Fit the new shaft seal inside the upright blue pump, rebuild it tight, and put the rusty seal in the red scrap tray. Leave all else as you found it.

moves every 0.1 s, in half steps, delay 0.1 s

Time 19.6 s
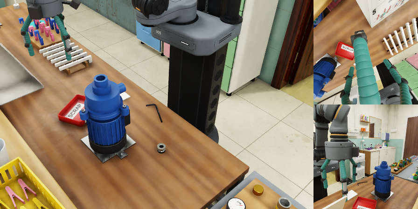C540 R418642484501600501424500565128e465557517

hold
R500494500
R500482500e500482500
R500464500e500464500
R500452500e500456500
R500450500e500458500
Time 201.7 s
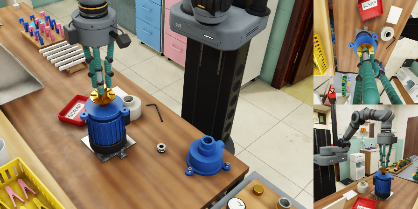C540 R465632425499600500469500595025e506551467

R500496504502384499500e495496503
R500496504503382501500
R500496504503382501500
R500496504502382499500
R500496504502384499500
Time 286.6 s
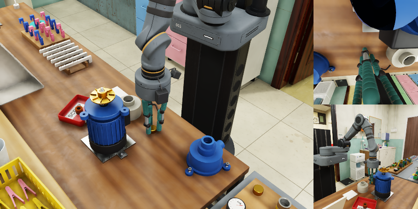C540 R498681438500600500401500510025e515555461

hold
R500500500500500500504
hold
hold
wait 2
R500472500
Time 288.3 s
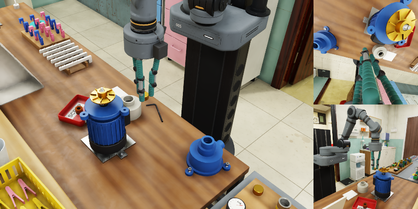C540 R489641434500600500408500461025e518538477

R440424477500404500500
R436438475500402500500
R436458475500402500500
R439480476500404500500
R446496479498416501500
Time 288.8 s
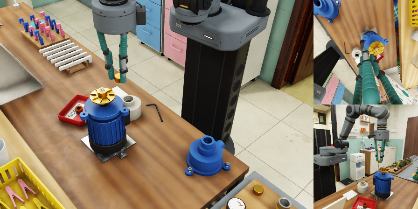C540 R473624428500600501474501403025e504541475

R459508482498438501500
R473514490498460501500
R488514495498478501500
R495510499
R497506499501498502500
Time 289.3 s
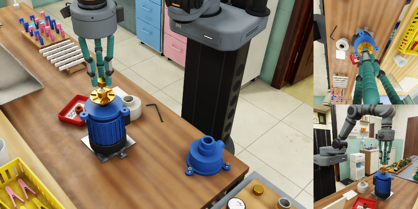C540 R465627425500600500517500402025e498545473

Re506502494
R502500499500500500500
hold
hold
R500504500
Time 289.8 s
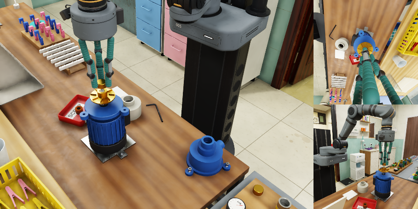C540 R465627425500600500518500402025e499545472

R500510500
R500512500
R500510500
R500510500
R499512498
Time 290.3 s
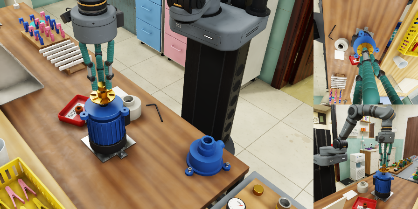C540 R465630425500600501518501402025e499545472

R501496497
hold
hold
hold
hold
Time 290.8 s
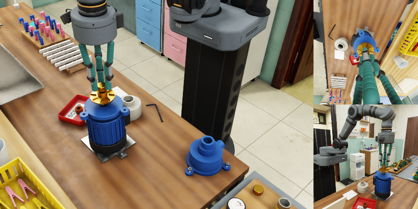C540 R465630425500600501518501402025e498545472

hold
R502498499497548499500
R501500497497596499500
R501500497497614499500
R501500497499614498500
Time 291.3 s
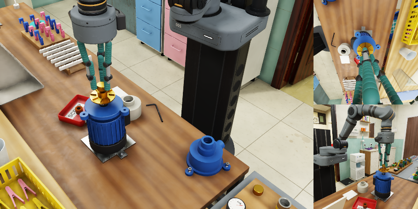C540 R465630425500600500472500404025e500545472

R501500497499614498500
R501502497499616498500
R501500497499616498500
R501500497499614498500
R501498497497614499500e515508494
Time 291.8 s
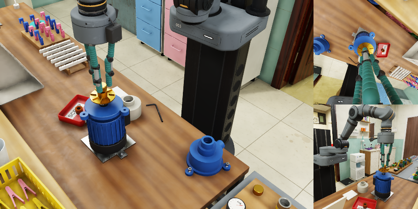C540 R465630425500600500402500482025e502546470

R501498497499614498500
R501498497499616498500
R501498497497616499500
R501498497497614499500
R501498497499612498500
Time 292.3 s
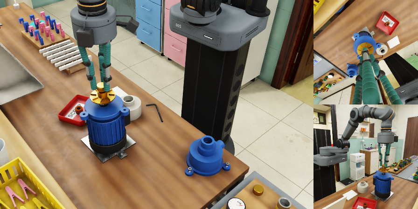C540 R465630425500600499438501579025e504549469

R501498497499616498500
R501498497499616498500
R502498499499612498500
R502498499499614498500
R502498499499616498500e510516494
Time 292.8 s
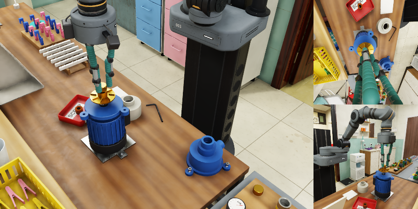C540 R465630425500600499542500591025e506551468

R502498499499614498500
R502498499500614500500
R502498499499614498500
R502498499499614498500
R502498499499614498500
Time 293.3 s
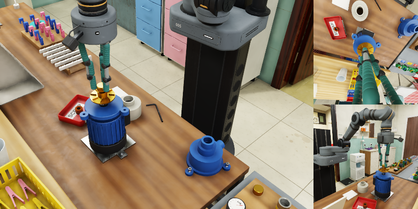C540 R465630425500600499600500504025e508555467

R502498499501614497500
R502498499501606497500
R502498499499566498500
hold
R502498499499502498500
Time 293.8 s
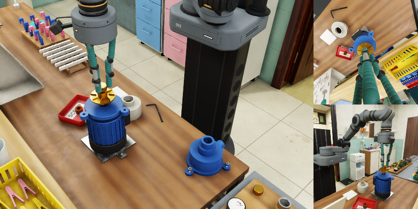C540 R465630425500600500570500428025e508557466

hold
R502498499499500498510
R502498499499500498506
hold
hold
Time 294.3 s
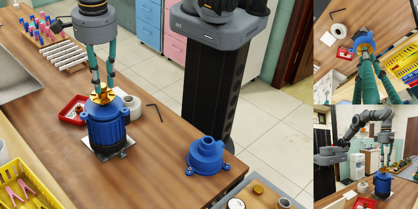C540 R465630425500600499569499428031e508557466

R498502501500492500500
R498500501501450502500
R500498500501404502500e497494499
R500498500500386500500
R500500500500384500500
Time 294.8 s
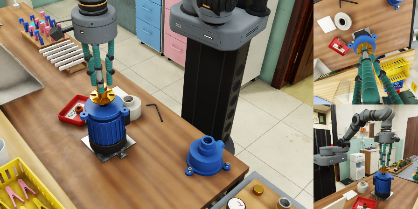C540 R465630425500600500598500480031e507555466

R500500500499384503500
R500500500499384503500
R500500500501382502500
R499500498500382500500
R500500500500384500500
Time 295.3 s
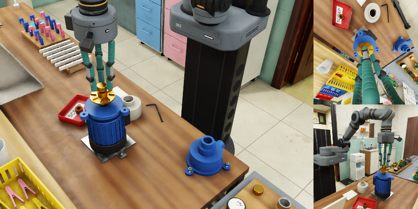C540 R465630425500600500561500579031e506551467

R501498502500384500500
R500498500499382503500e498494504
R499500498499384503500
R502500499501384502500
R500500500500382500500
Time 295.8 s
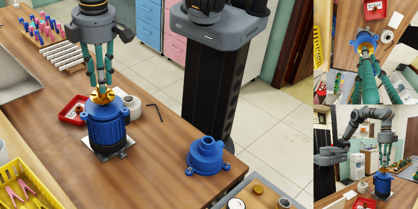C540 R465630425499600499455500589031e505549468

R498500501500384500500
R500500500501384502500
R502500499501384502500
R500500500500384500500
R498500501500384500500
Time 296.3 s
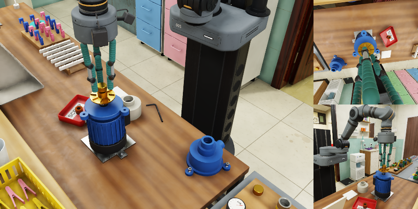C540 R465630425500600499400500499031e502546470

R498500501501382502500e497496502
R502500499501384502500
R503500498501382502500
R498502501501382502500
R498500501500392500487
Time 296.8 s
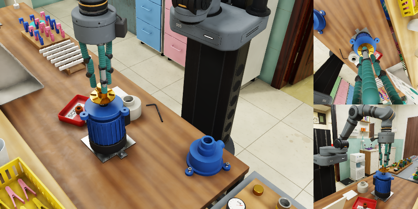C540 R465630425500600500458500409031e500545471

R500500500500434500500
hold
hold
hold
hold
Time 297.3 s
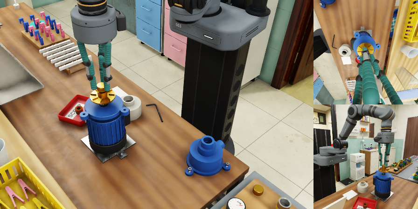C540 R465630425500600500486500401025e499545472

R501500497500508500504
R501500497499550498500
R501500497499594498500
R501500497499614498500
R501500497499620498500
